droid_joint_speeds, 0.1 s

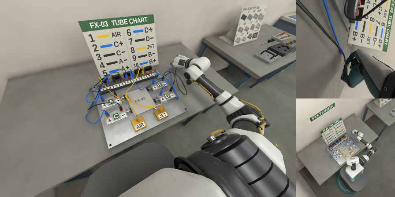R joints 8 63 102 46 -35 -45, 571 -533 31, 57 -55 -62, 69 72 0, 1, tips 18 34 106, 19 58 107, 6 43 67, -10 40 60, -21 39 54. Torso joints 208. Base. Head -27 48. Camera 141 -41 487, 46 -30 -84, -45 -89 7

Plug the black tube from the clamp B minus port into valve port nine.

[0.00, 0.00, 0.00, 0.00, 0.00, 0.01, 1.00, 0.000, 0.010, -0.004, 0.001, -0.009, 0.000, -0.001, 0.000, -0.014, 0.000, 0.006, -0.013, 0.000, 0.000, 0.000, 0.000, 0.000, 0.000, 0.00, 0.00, 0.00]
